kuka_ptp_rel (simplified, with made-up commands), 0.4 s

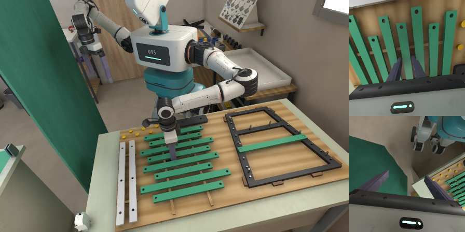R joints -12 130 39 124 -46 84 -130, 310 -250 266, 0 0 -100, 0 100 0, 128. L joints 92 57 -100 108 -92 81 4, 438 274 36, 0 0 -100, -73 -68 0, 34. Torso joints 265. Base. Camera 872 643 724, -61 -47 -64, -54 84 -10

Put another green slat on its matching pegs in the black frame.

L: PTP_REL {A1 -0.12, A2 -0.14, A3 -0.02, A4 -0.17, A5 -0.03, A6 -0.08, A7 -0.53}
L: GRIP(0.1)
